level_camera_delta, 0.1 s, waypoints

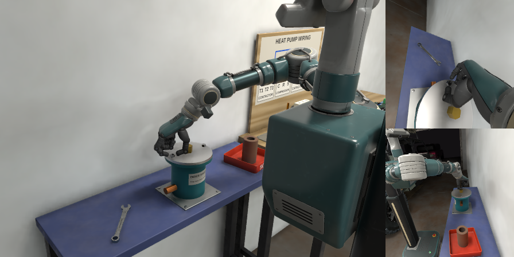R -53 475 936, 1 100 0, -98 1 -19, 11, tips 18 29 107, 18 65 108, 6 43 73, -10 41 63, -21 39 59. Camera 1407, 1 38 93, 100 -2 0

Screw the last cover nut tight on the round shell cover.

R498500500500461500499t499500499i500500500m500500501r500500502l500500500
